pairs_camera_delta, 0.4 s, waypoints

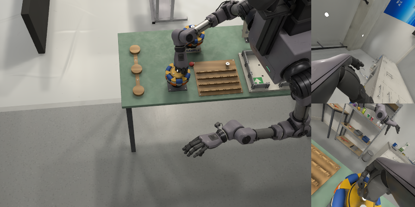R 162 -192 1986, -1 51 86, 15 85 -51, 6, tips 13 31 124, 22 61 126, 5 43 71, -11 40 63, -27 37 57. L 177 229 1567, -59 74 30, 68 27 68, 96, tips 15 12 123, 26 -105 124, 5 -106 125, -16 -106 122, -40 -102 103. Base. Camera 2556, 1 -51 -86

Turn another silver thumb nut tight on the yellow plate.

R: position x=-1 y=-2 z=+0 rotation rx=+0.0 ry=+7.6 rz=+13.2 grip=-6 thumb thumb_x=+7 thumb_y=+34 thumb_z=-14 index index_x=-3 index_y=-34 index_z=-18 middle middle_x=+0 middle_y=+0 middle_z=-5 ring ring_x=+0 ring_y=+1 ring_z=-5 little little_x=+0 little_y=+1 little_z=-3 | L: position x=+0 y=+0 z=+0 | base forward=+0 left=+0 turn_left=+0.0
